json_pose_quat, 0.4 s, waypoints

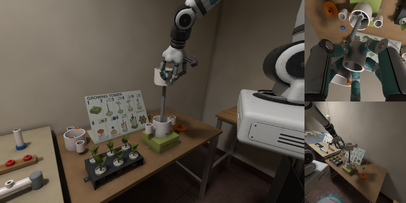R 463 -56 1174, 29 -36 -89, 91 39 13, 36, tips 0 -26 146, 26 -10 146, 16 20 146, -15 22 146, -25 -8 146. Base. Camera 199 564 1254, 47 -83 -30, -86 -51 5
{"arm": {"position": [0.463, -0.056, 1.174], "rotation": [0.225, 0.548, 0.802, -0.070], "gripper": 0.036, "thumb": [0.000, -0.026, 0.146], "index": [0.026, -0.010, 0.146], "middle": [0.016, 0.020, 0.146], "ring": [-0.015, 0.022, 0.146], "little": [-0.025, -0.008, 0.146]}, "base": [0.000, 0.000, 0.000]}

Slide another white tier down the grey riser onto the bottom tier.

{"arm": {"position": [0.463, -0.057, 1.154], "rotation": [0.229, 0.549, 0.801, -0.070], "gripper": 0.021, "thumb": [0.000, -0.010, 0.137], "index": [0.003, -0.004, 0.134], "middle": [0.001, 0.005, 0.135], "ring": [-0.002, 0.003, 0.134], "little": [-0.001, -0.002, 0.133]}}
